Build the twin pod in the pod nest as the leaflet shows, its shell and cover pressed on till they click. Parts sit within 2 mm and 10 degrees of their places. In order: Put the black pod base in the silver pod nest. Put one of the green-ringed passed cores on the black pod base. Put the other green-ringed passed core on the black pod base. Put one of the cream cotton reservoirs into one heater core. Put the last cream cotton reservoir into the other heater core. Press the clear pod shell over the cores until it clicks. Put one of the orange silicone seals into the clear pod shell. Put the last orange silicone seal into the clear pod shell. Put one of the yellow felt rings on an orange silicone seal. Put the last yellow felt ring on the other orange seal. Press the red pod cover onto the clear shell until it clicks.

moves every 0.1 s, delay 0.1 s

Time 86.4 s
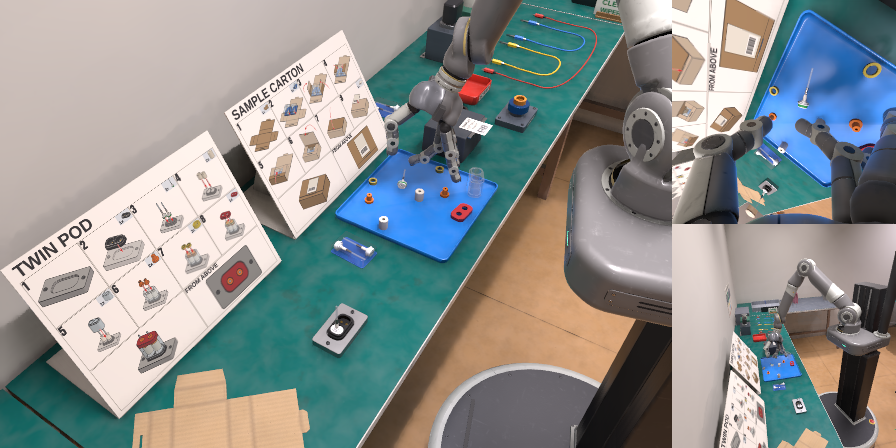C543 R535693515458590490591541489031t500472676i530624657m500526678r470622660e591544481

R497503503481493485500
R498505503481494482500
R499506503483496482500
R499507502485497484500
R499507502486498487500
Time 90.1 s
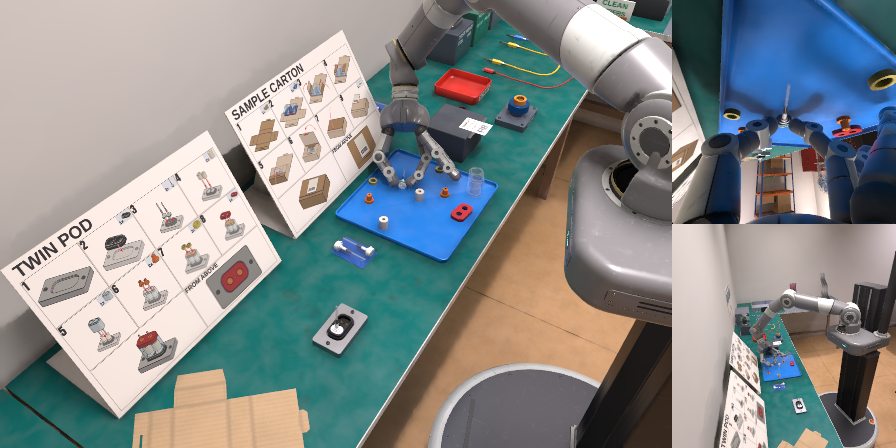C543 R535712516497578438599493487013t500480676i530619662m500516677r470615665e562589493

Rt500503499i500492506m500496499r500499500
R500499500i500492505m500497499r500504497e503498501
R500497500r500505496
R500494500i500498501r500507495
R500491500
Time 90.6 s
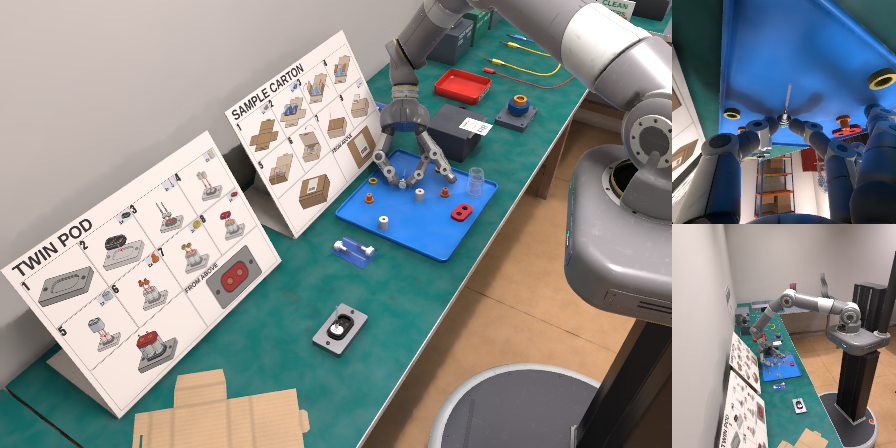C543 R535712516497578438599493487013t500481675i530608669m500517678r470609669e563588493

R500486500
R500482499500499501500i500502499m500496499r500503497
R499476494500497503500
R496470489500495507500
R494468482500491512500
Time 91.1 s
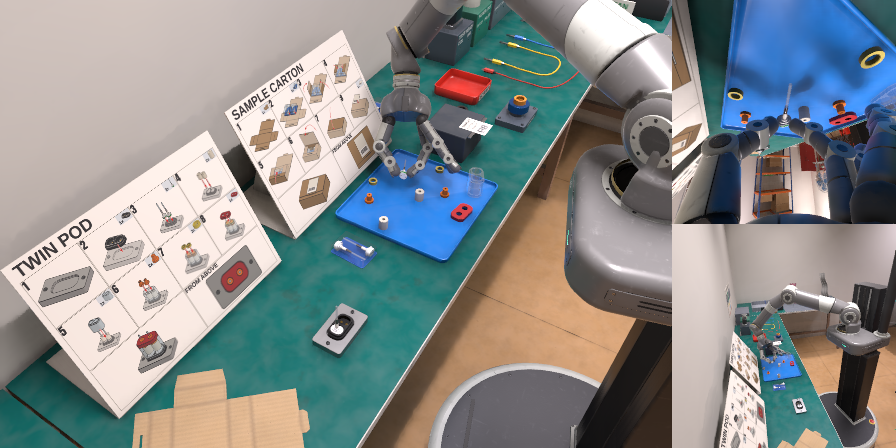C543 R535701515496579438599497489013t500481675i530610668m500517678r470612668e564577490

R492469475500487517500
R490474470501485519500
R490478468501484521500t500503499i500497502m500494498r500505497
R490482467502483522500t500504499i500495503m500493498r500503497e521474494
R490485467503484522500i500493504m500492497r500501499e522478495
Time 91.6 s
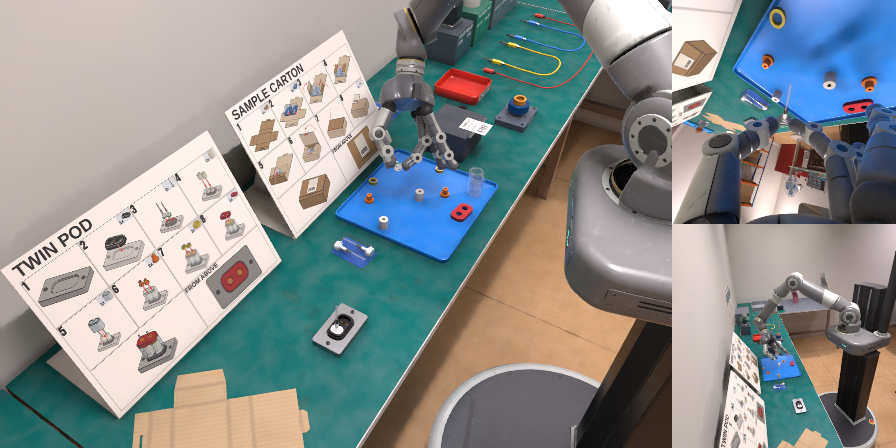C543 R529687499485577438594531516013t500481675i530609669m500517678r470612667e573558485

R490487467503484522500t500505498i500492504m500492497r500496503e520481496
R489489467504484522500i500492504r500492505
R489492467505484522500t500506498i500493504m500492497r500493505
R490493466505485522500i500495503r500497502
R490494466506485522500i500496502r500497502
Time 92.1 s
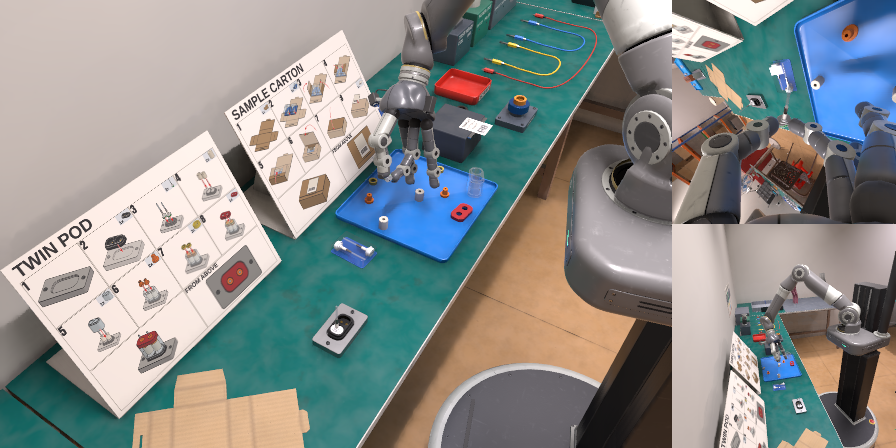C543 R524681482474574438567560544012t500481675i530599674m500516678r470606671e582550483

R490495467507485522500t500505499r500500499
R490496467507486522500
R490497466508486522500r500499500e523501507
R490498466509486522500r500494503
R490499467510486522500r500492504
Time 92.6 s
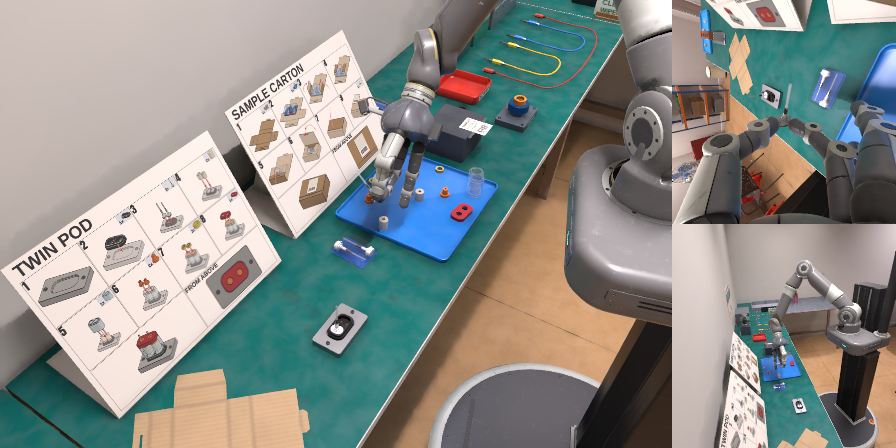C543 R518678463462569438521571567012t500481676i530595676m500516678r470605671e592547484

R489501466510487522500
R489502466510487522500i500499500r500495502
R490503467511488522500
R490505467512488522500
R490506466513488521500
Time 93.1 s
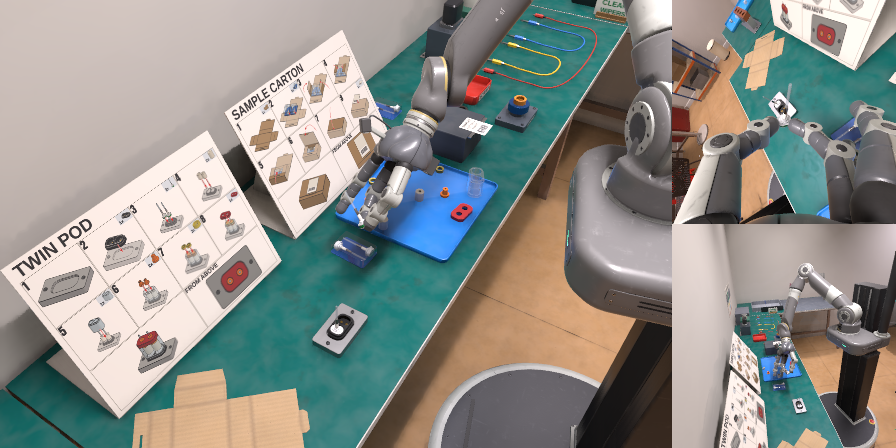C543 R511679443449562441469551580011t500482676i530594676m500516678r470596676e606560495

R489508466513489521500
R489511466514489521500
R490515467514490521500
R490521470513491519500
R491528474512493516500
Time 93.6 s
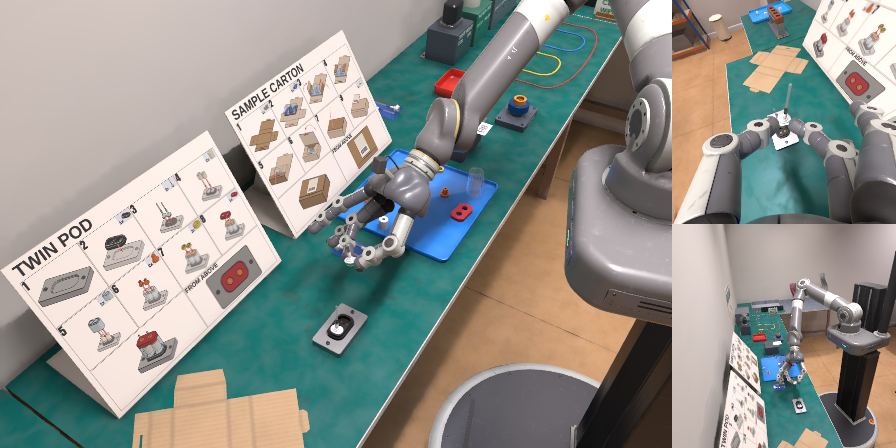C543 R505684426439556443440514579011t500482676i530594676m500516678r470596676e614585505

R495533483508496509500
R499534493503499503500
R500530499
R501525500
R501519500t500504498i500501500m500493497
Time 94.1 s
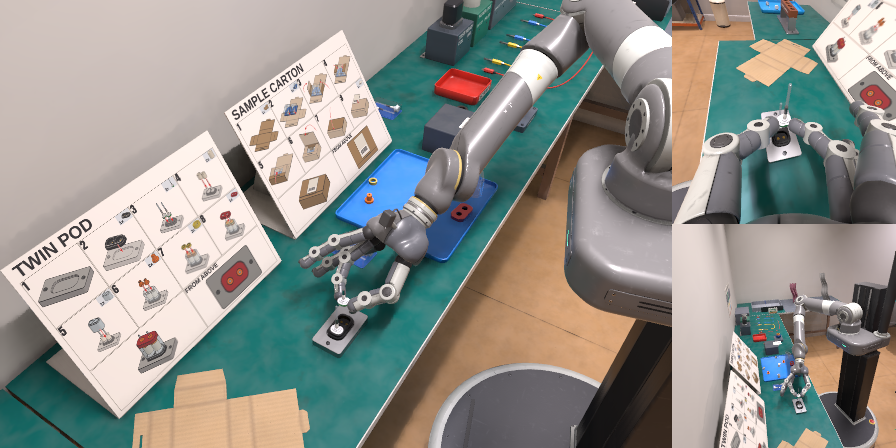C543 R502700418434552445434495575011t500482676i530594676m500516678r470596676e615613508

R500513500500500500500t500502499i500505498m500496498r500504498
Ri500509496m500496499r500508496
Ri500511495r500510495
Ri500510495r500509495
R500500500
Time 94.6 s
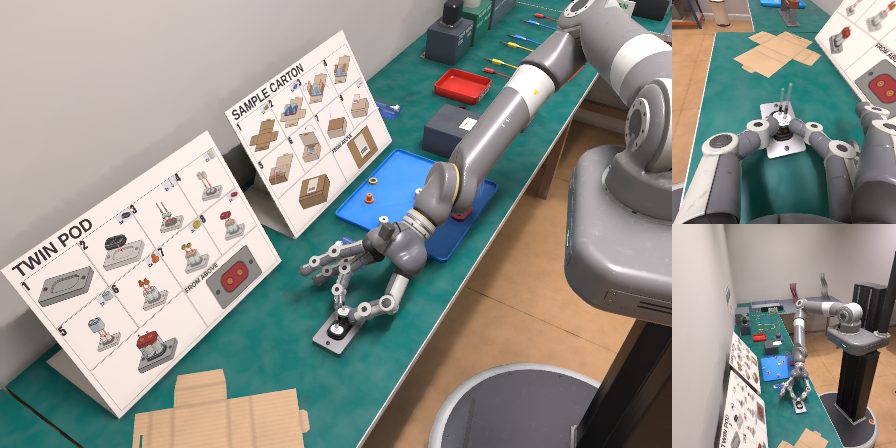C543 R503706418434552445434495575012t500481676i530602673m500517678r470602672e615618507

R500501500t500502499i500504497r500505497
R501502501
R501504501501501500500
R500505501
R500505500
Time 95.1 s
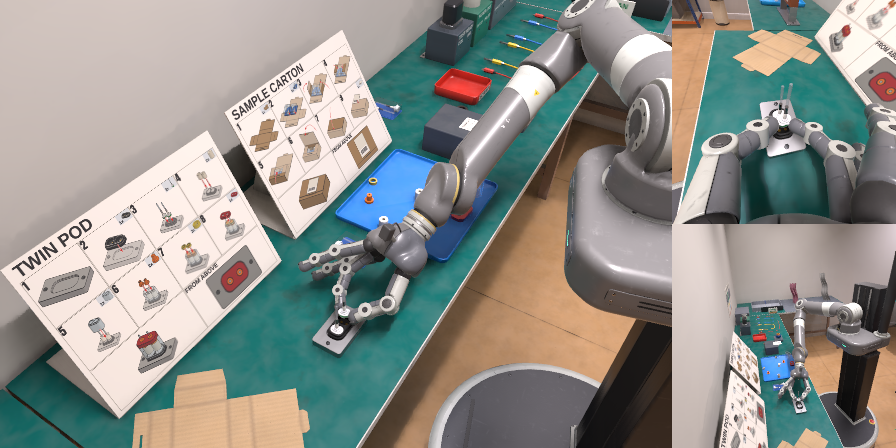C543 R503707419434552446434495575013t500481676i530609668m500517678r470609668e615619507

R500504500
R500503500
R500502500
hold
R500501500
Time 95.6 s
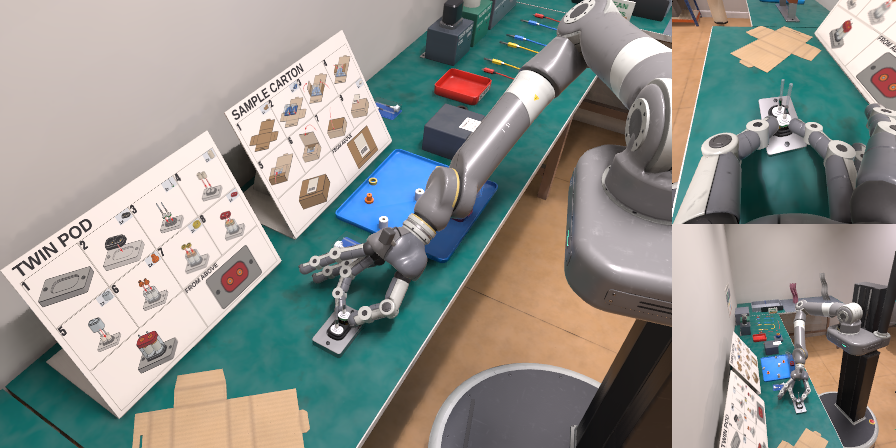C543 R503709419434553446434494575013t500481676i530610668m500517678r470610668e615621507

hold
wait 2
Rt500501500m500498499
Rt500500501m500499500
Rt500498500m500502500
Rt500497500m500503500
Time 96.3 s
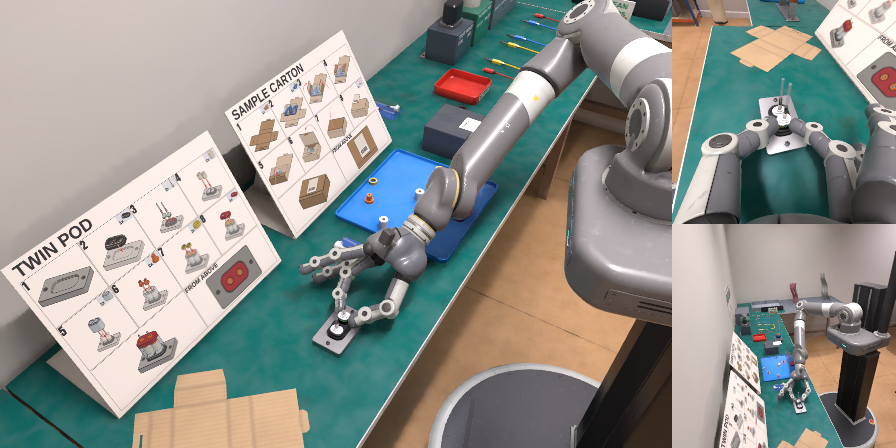C543 R503710419434553446434494575014t500480676i530610668m500517678r470610668e615621507

Rt500496500m500504500
Rt500494500i500504497m500506500r500504497
Ri500509494r500509493
Ri500511492r500511492
Ri500510493r500509493
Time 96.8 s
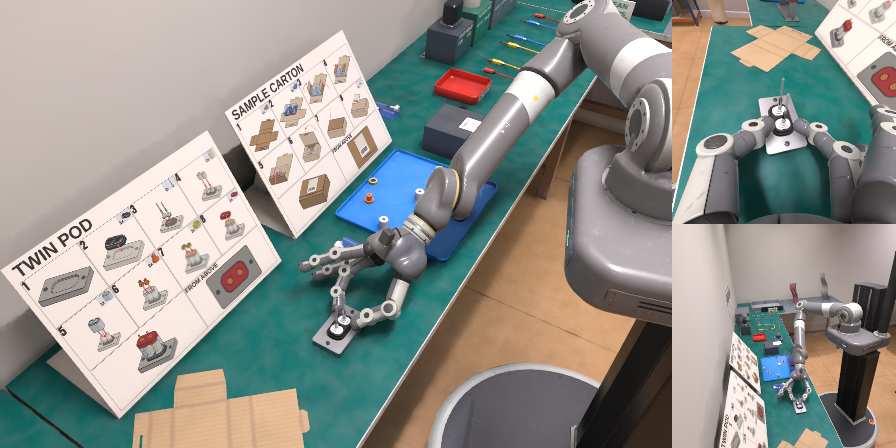C543 R503710419434553446434494575026t500474676i530616664m500524678r470615664e615621507

Ri500506495r500506495
Ri500504497r500504497
Ri500502498r500503498
R500497500
R500494500
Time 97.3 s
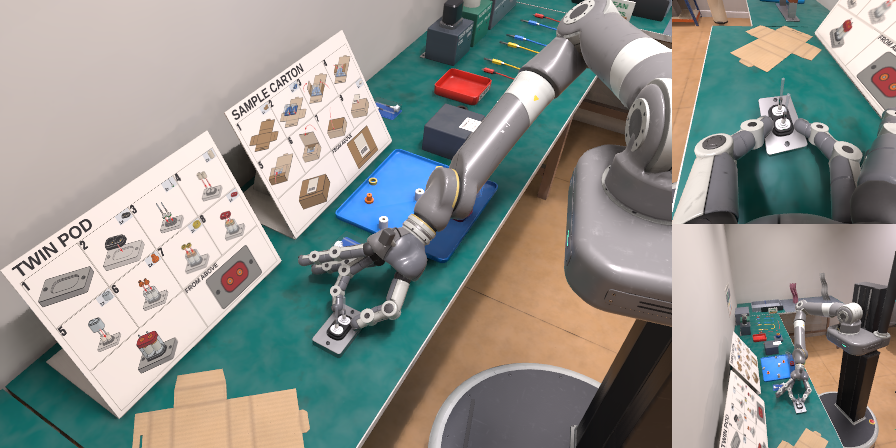C543 R503709419434553446434494575028t500473676i530624658m500524678r470625657e615621507

R500490500
R500486500
R500486500
R500489499
R500493499
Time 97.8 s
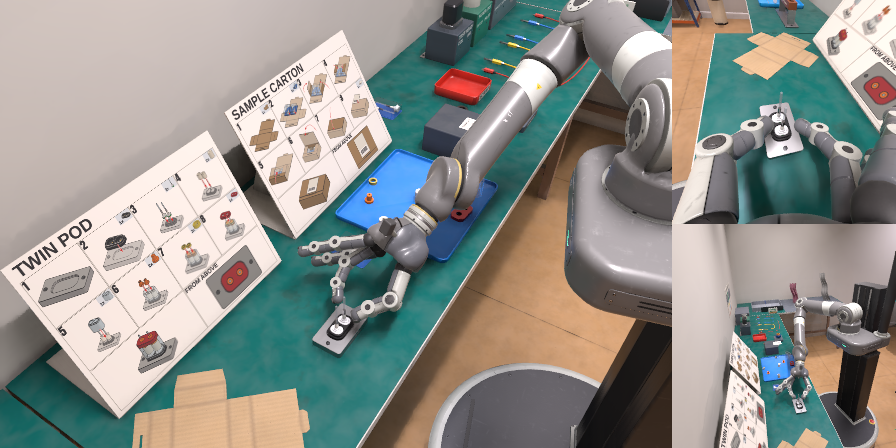C543 R503703419434553446434494575028t500473676i530624657m500524678r470625657e615616507

hold
R500499500
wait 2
R502495503t500499500m500501500
R504491508501501499500
R507489515501503497500
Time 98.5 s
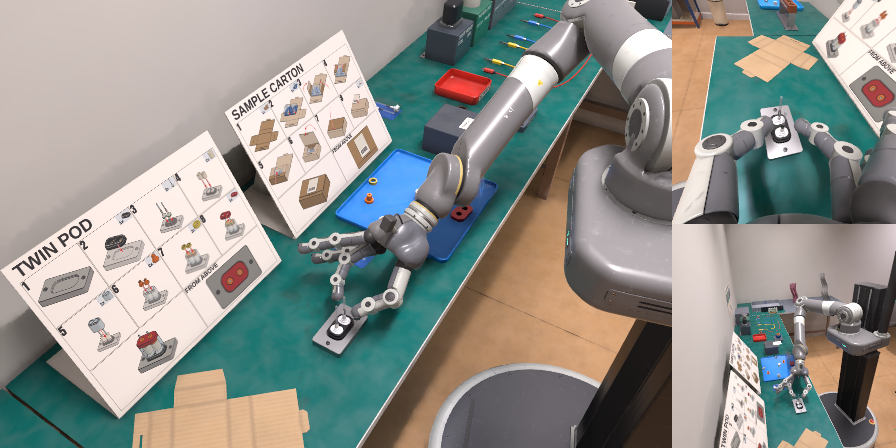C543 R503701419434553446434494575028t500473676i530624657m500524678r470625657e616613508

R511490523501505496500
R515491531502507495500
R518491536502508494500
R520493540502509493500
R521495542503509492500
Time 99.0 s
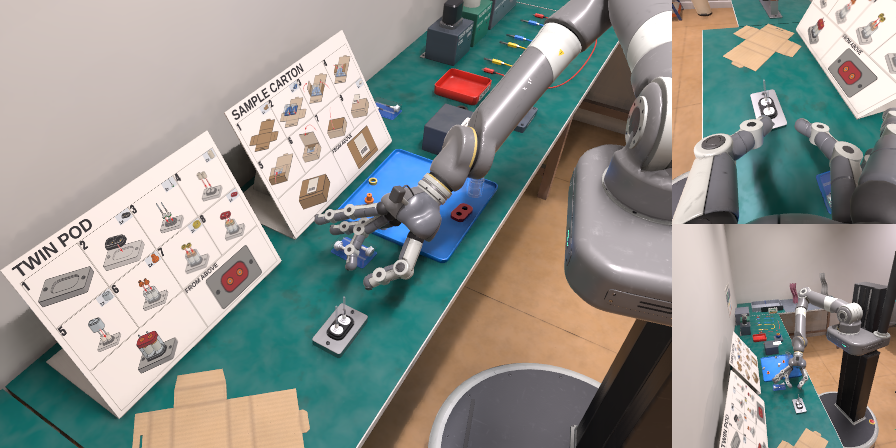C543 R510696434433560455443497582030t500472676i530624657m500525678r470625657e624596506

R522497544503510492500
R521498544503510493500
R521498544503510494500
R522499544503510494500
R522500543503510493500
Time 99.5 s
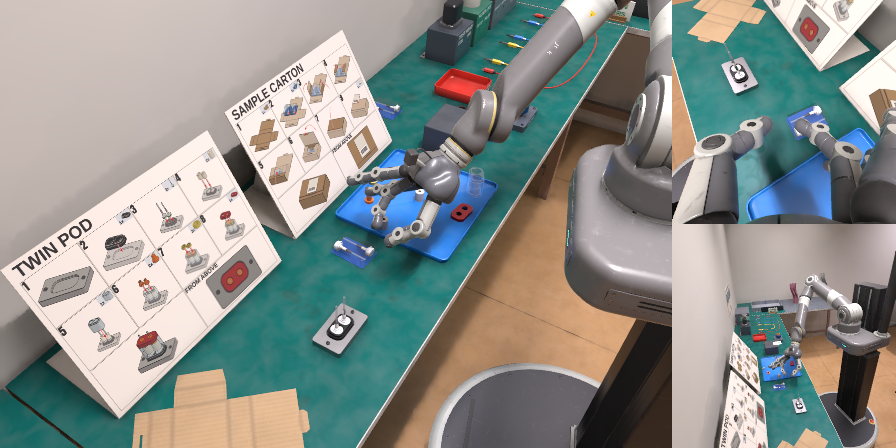C543 R522694458435571472459499591030t500472676i530624657m500525678r470625657e633575499

R521501543503510493500
R521502544503511494500
R521503544503511495500
R520505542504511495500
R519506540504510495500
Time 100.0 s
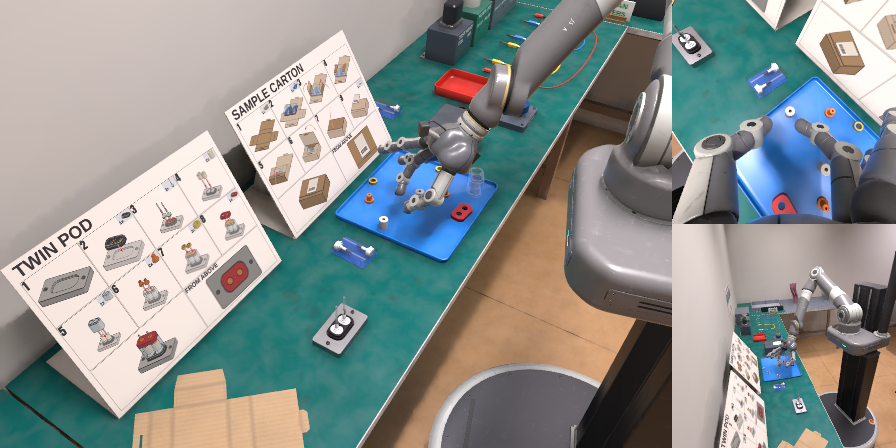C543 R536695485440579490481498598030t500472676i530624657m500525678r470625657e637561491

R517507535503509496500
R515508530502508496500
R512510524502506497500
R508511517502505498500
R505511509
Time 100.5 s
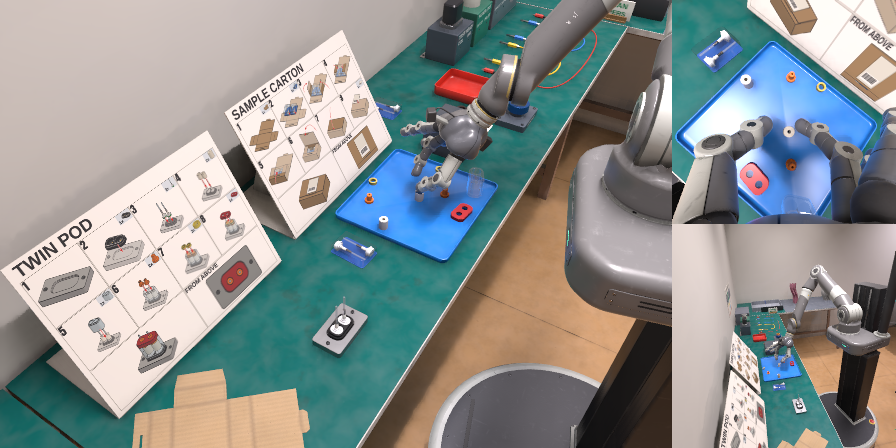C543 R544700503445583502495494600030t500472676i530624657m500525678r470625657e638562491

R502510503
R500506501
hold
hold
R500503499
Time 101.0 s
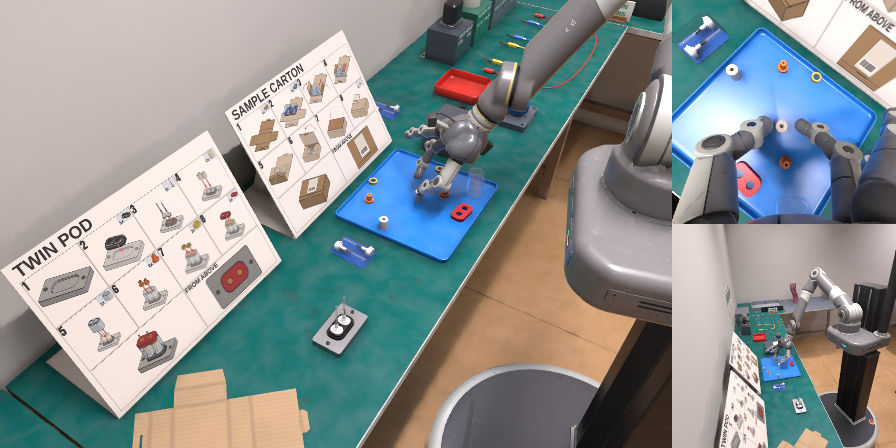C543 R545704504445584504497494600030t500472676i530624657m500525678r470625657e638564493

R500508499501500499500
R500511499
R500512499
R500511499
R500509500
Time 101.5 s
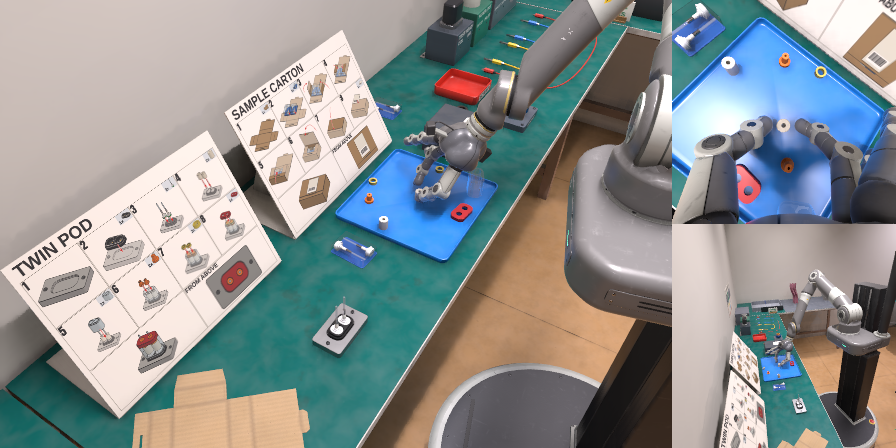C543 R545709504446584504497493600030t500472676i530624657m500525678r470625657e638569495

R500507500
R500504500
R500502500
hold
R500500500500501500500
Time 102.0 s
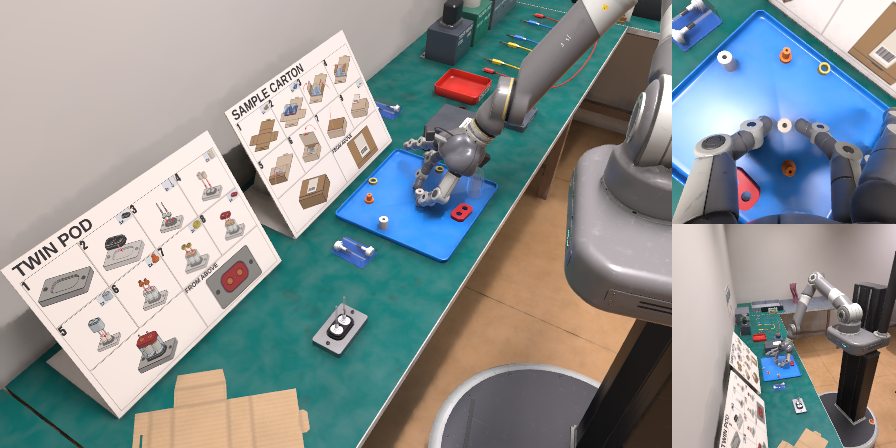C543 R545711504446584504497493600030t500472676i530624657m500525678r470625657e638572496

hold
hold
Rt500505500m500495500
Rm500494500
Rt500505500m500494500
Rt500505500m500494500
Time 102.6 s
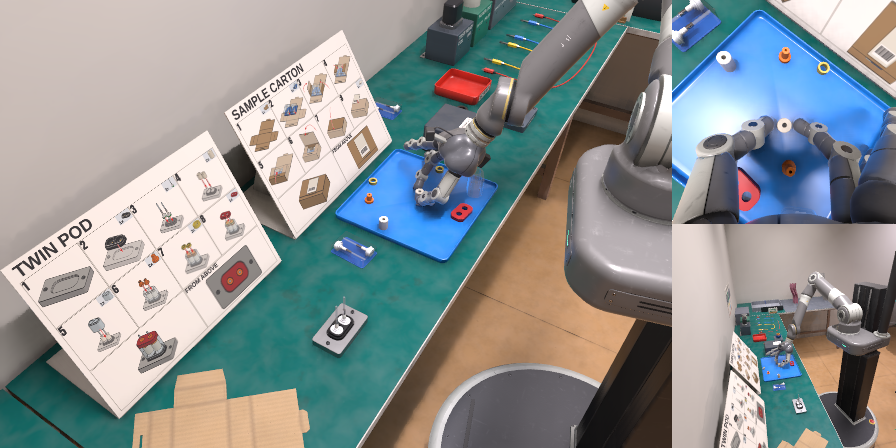C543 R545711504446584505497493600024t500475676i530624657m500522679r470625657e639572496

Rt500505500m500494500
Rt500501500m500498499
Rt500503498i500498502m500494497r500499501
Rt500505498i500493506m500491496r500494505
Ri500493506m500492497r500491507
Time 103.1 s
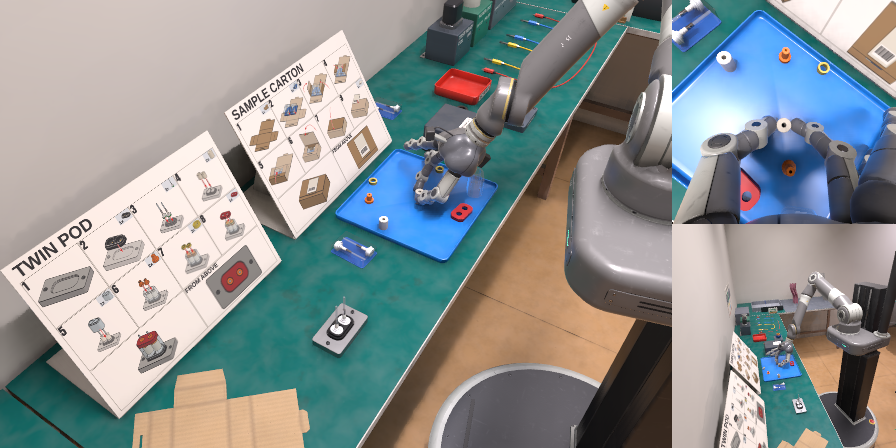C543 R545711504446584505497493600017t500478676i530624658m500518678r470624658e639572496

Ri500492506m500492497r500492507
Ri500492506r500492506
R500498500i500492506r500492506
R500497500i500492505
R500494500i500492505r500495503
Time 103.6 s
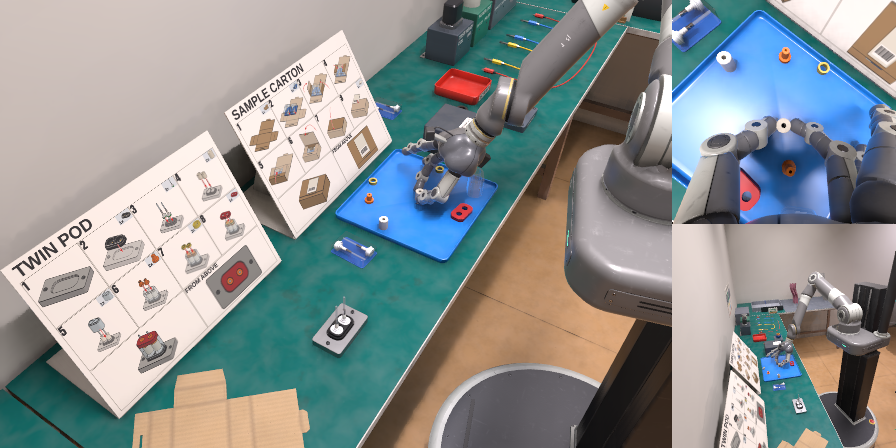C543 R545711504446584505497493600016t500479676i530611667m500517678r470611668e639572496

R500491500
R499487499i500493504r500497501
R497483497500499500500r500496502
R493479492500497499500t500505498r500495503
R487477484500496499500r500494503
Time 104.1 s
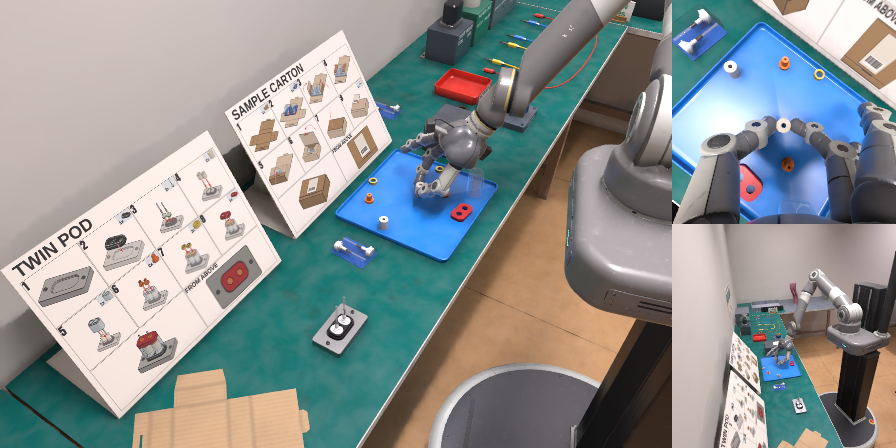C543 R544705504446584505497493600016t500479676i530602673m500517678r470605671e638566494

R480477475500494499500
R476478469500492499500
R473481464500491499500
R473485461500491499500
R473487460500490499500
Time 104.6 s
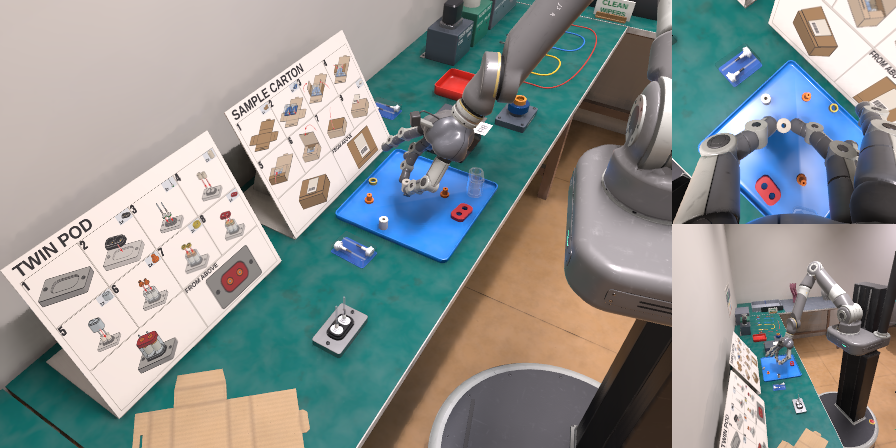C543 R533693489448585498484492598016t500479676i530601674m500518678r470599674e624552489

R474488459500490500500
R475489458500490500500
R476491457500490500500
R476492456499490500500
R477493455499490500500e471496494
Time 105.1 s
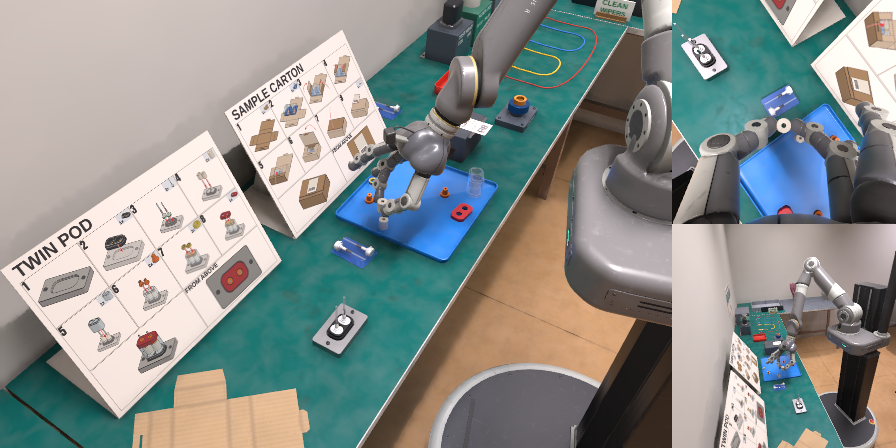C543 R519687466450586489466492594016t500479676i530601674m500518678r470599674e607545484

R478494456500490500500e471498494
R479495455500490500500e470499493
R481496454499490501500e470500492
R482498454499491501500e470502493
R483499455499491501500e470505494
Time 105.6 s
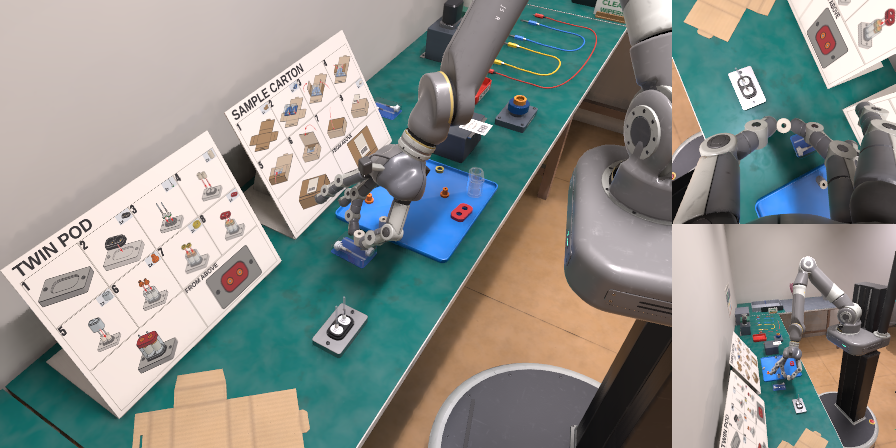C543 R507684440453586479449493586016t500479676i530601674m500518678r470599674e590543480

R484500457499491501500e471507494
R486502462500492501500e473508496
R489504467500493501500
R492506473499495501500
R495508480499497501500
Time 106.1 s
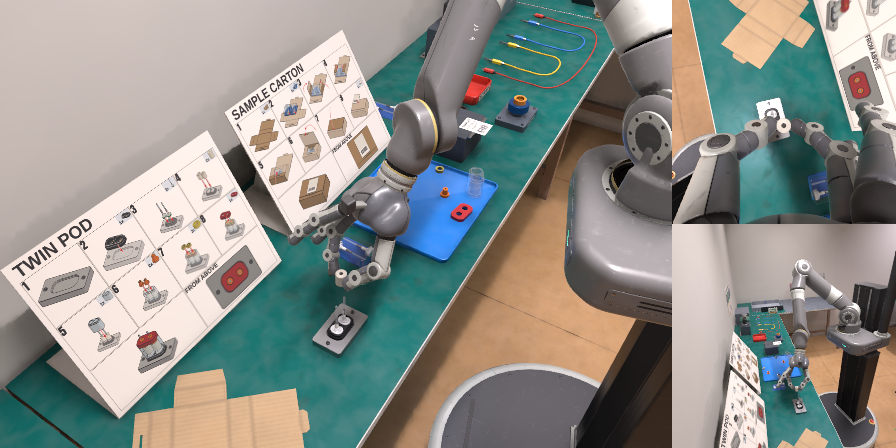C543 R499685417455585471436492577016t500479676i530601674m500518678r470599674e574547477

R498509489500498500500
R500509495500499500500
R500506499
hold
hold
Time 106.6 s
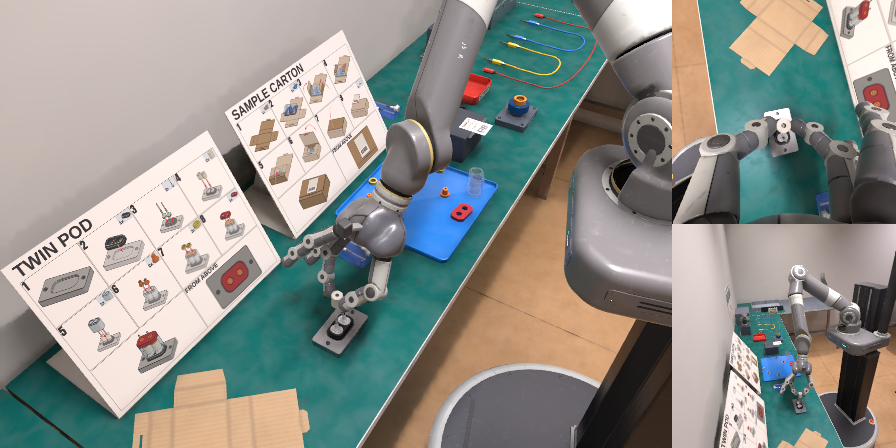C543 R498689411456584469434492574016t500479676i530601674m500518678r470599674e568553479

hold
R499501500499500500500
R499502500
R499504501499499500500
R500504500
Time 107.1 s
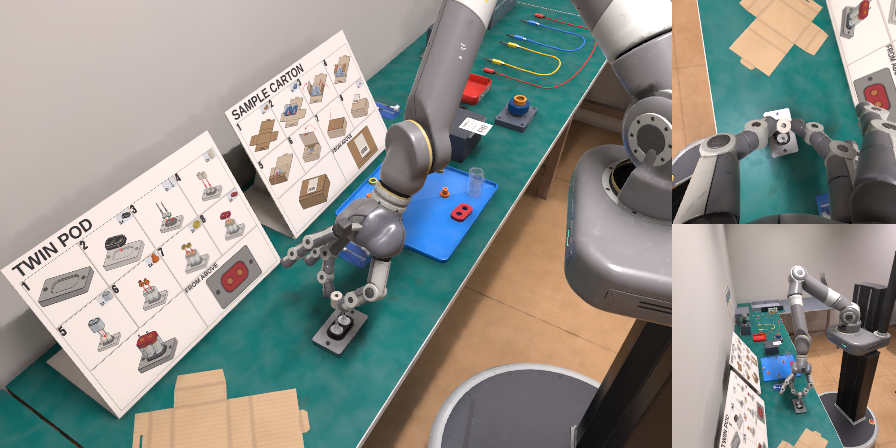C543 R497690411456584468433493574016t500479676i530601674m500518678r470599674e568555480

R500505500
R501506500
R500508500
R500510500
R500512500
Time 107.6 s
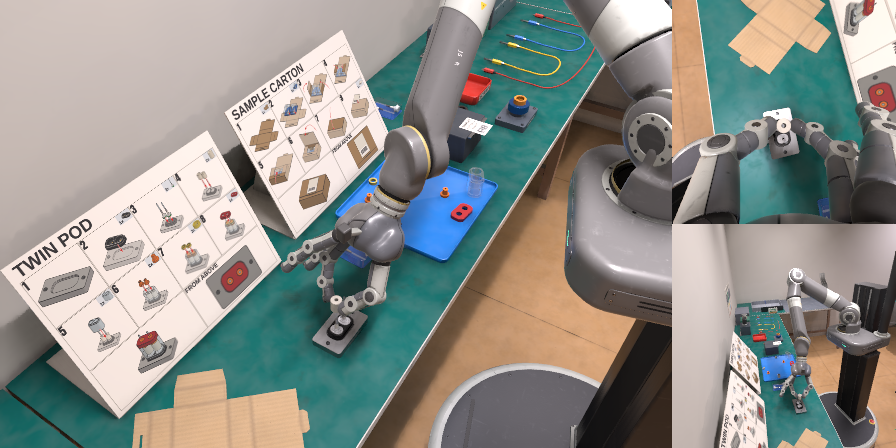C543 R497693412456584468433493574016t500479676i530601674m500518678r470599674e567558482

R500512500
R500512500
R500512500
R500512500
R501510500
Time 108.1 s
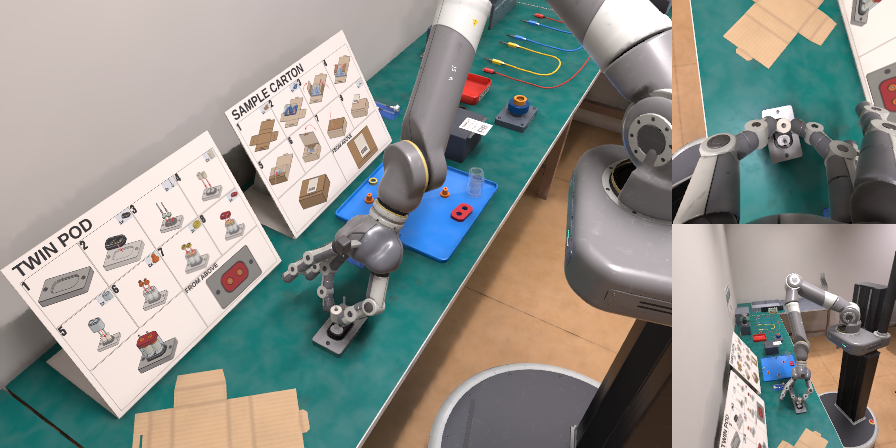C543 R497700412456584468433494574016t500479676i530601674m500518678r470599674e564568486

R501508500
R500507500
R499506500
R500504500
R501503500
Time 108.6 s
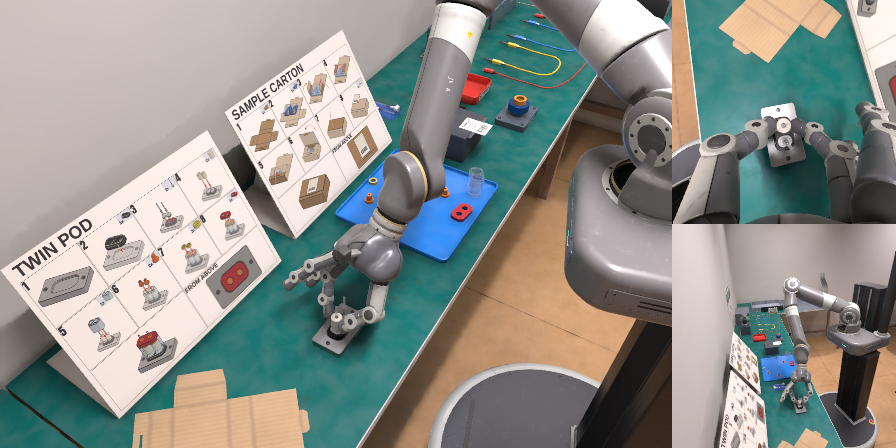C543 R497704412456584468433494574016t500479676i530601674m500518678r470599674e563571487

R500502500
hold
hold
hold
Rt500503499m500496499
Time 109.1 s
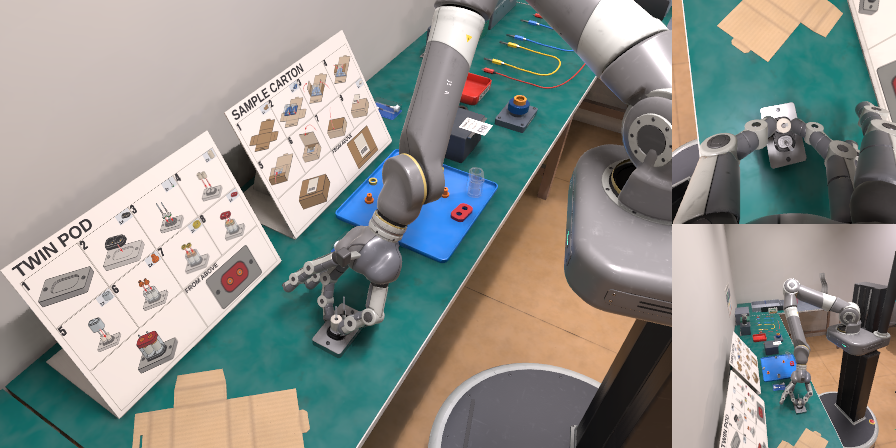C543 R497705412456584468433494574016t500479676i530601674m500518678r470599674e563573488

Rt500501500m500499500
Rt500498500m500501500
Rt500497500m500503500
Rt500496500m500504500
Rt500494500i500507496m500506500r500507496
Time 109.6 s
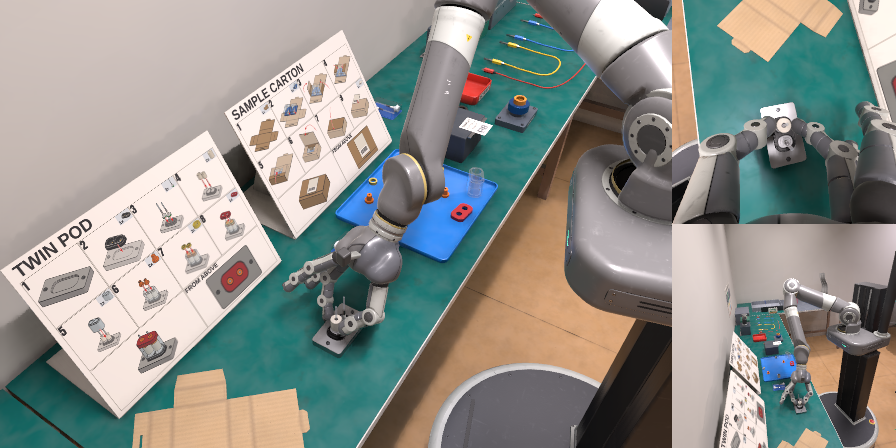C543 R497705412456584468433493574019t500477676i530601674m500519678r470599674e563572488

Rt500496500i500515491r500515491
Ri500516489r500516490
Ri500515489r500514490
Ri500510492r500511492
Ri500507494r500508493
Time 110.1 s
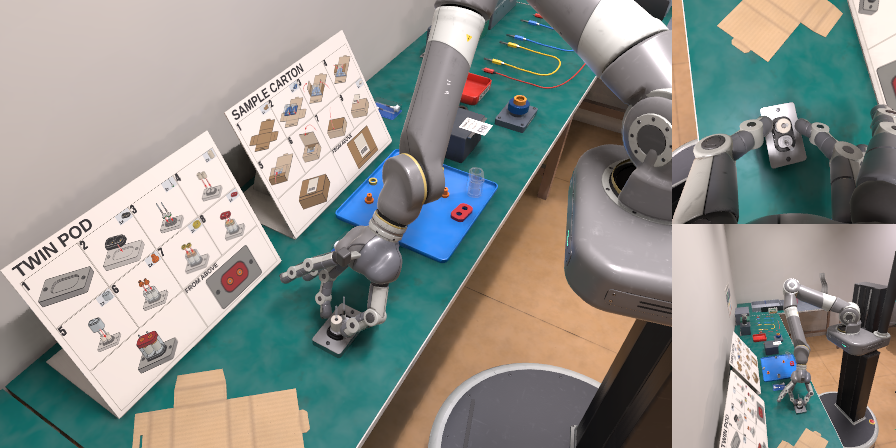C543 R497705412456584468433493574030t500472676i530619662m500525678r470617663e563572488

R500499500i500504497r500505496
R500496500r500503498e502497499
R501492500i500501499e503492497
R501485500e504483494
R500477499e506474489
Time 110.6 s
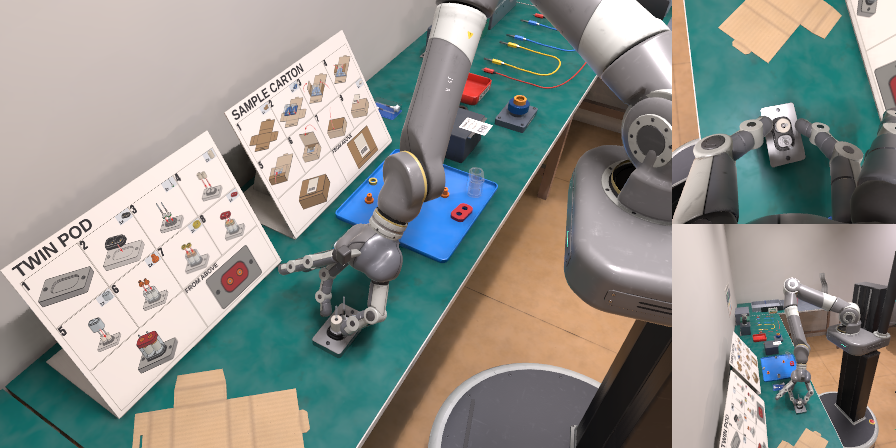C543 R497703412456584468433493574030t500472676i530624657m500525678r470625657e564571487

R502474505500500499500e511466486
R506474517501500499500
R510478530501500499500
R515487541501500498500
R516495547502500498500
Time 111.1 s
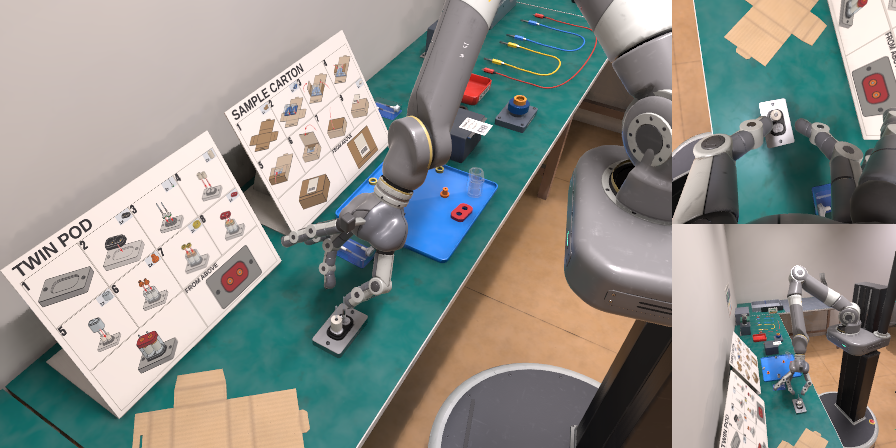C543 R500690419457585469433493574030t500472676i530624657m500525678r470625657e573552481

R517500549502500498500
R517502549502501497500
R517503549502501497500
R517505549502500497500
R517507549502500497500
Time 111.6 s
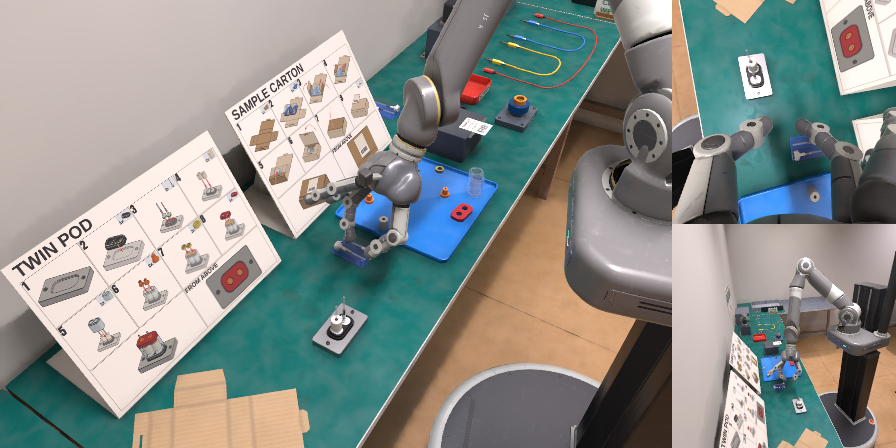C543 R509690446460588473434493574030t500472676i530624657m500525678r470625657e585544479

R517508548502500498500
R516510546503500498500
R515511541503501498500
R513512536502501498500
R510513529
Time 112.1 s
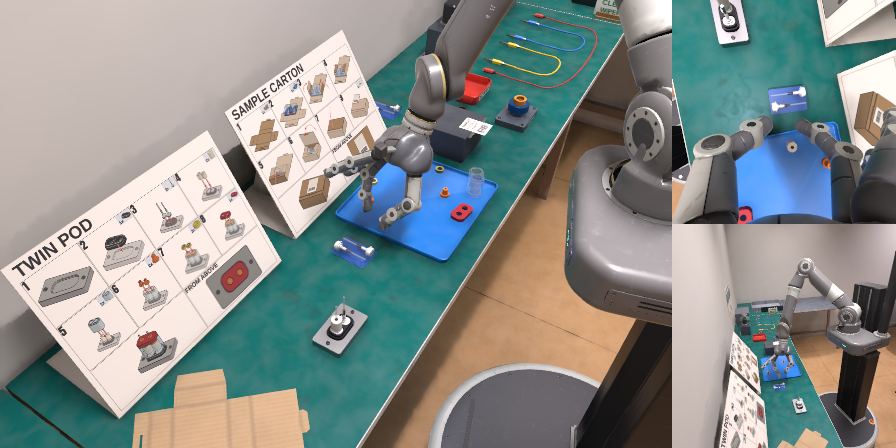C543 R520695473464590476434493574030t500472676i530624657m500525678r470625657e590546482

R507514521501500499500
R505514513
R502512506501500499500
R501508502
R500503500
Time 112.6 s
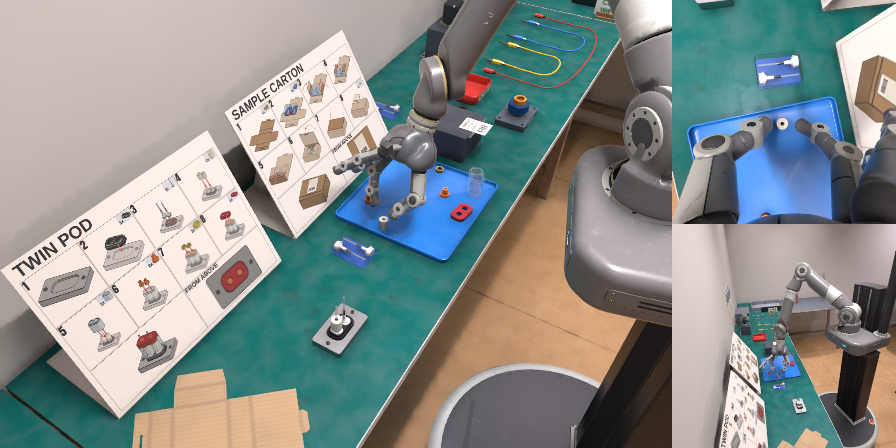C543 R523702482465591477433493574030t500472676i530624657m500525678r470625657e590551486

hold
hold
hold
R499504500
R499508500
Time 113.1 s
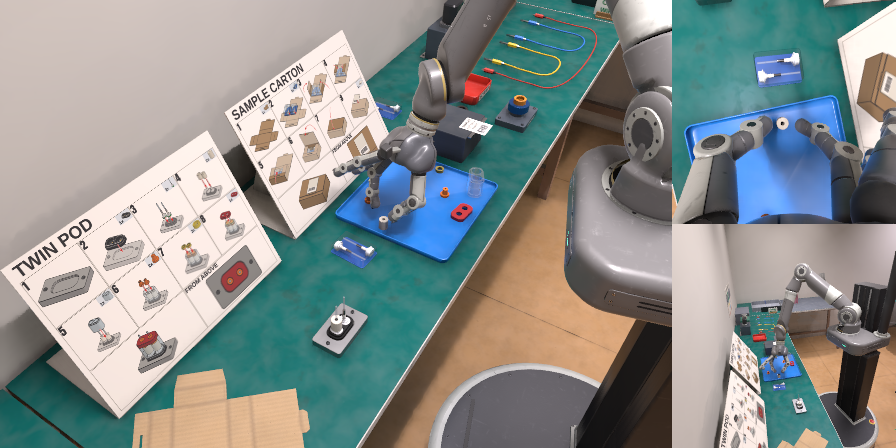C543 R523704482466591477433493574030t500472676i530624657m500525678r470625657e589552487

R500512501
R500513501
R500512500
R500510499
R500507500
